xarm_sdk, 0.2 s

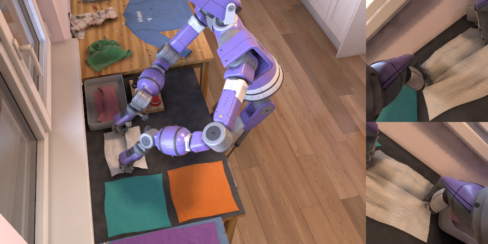R 557 96 0, 0 0 -100, 100 0 0, 0, tips 10 45 122, 21 54 126, 4 67 124, -13 55 122. L 559 286 -2, 1 0 -100, -100 0 -1, 0, tips 13 -48 120, 21 -45 124, 5 -53 124, -12 -47 122. Base. Camera 520 1186 1392, -14 -61 -78, -97 23 -1
right.set_servo_cartesian([557.1, 95.7, 0.2, 179.9, -0.3, 89.9])
right.set_gripper_position(2)
right.move_thumb(10.2, 44.9, 121.8)
right.move_index(21.5, 53.5, 126.3)
right.move_middle(4.0, 66.7, 123.7)
right.move_ring(-12.8, 55.2, 121.7)
left.set_servo_cartesian([559.2, 286.0, -1.6, -179.5, 0.2, -90.2])
left.set_gripper_position(0)
left.move_thumb(12.7, -48.3, 120.4)
left.move_index(21.4, -45.0, 123.8)
left.move_middle(4.6, -52.5, 123.6)
left.move_ring(-12.3, -47.4, 121.8)
base.move(0.0, 0.0, 0.0)

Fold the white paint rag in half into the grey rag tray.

right.set_servo_cartesian([557.8, 94.4, 2.2, 180.1, 0.0, 89.8])
right.set_gripper_position(0)
right.move_thumb(20.3, 80.6, 99.7)
right.move_index(18.6, 25.4, 111.2)
right.move_middle(4.2, 57.5, 120.4)
right.move_ring(-12.8, 55.8, 121.7)
left.set_servo_cartesian([559.5, 285.4, 0.9, -179.6, 0.1, -90.3])
left.move_thumb(20.1, -78.0, 101.8)
left.move_index(17.3, -22.7, 110.1)
left.move_middle(5.0, -42.2, 118.9)
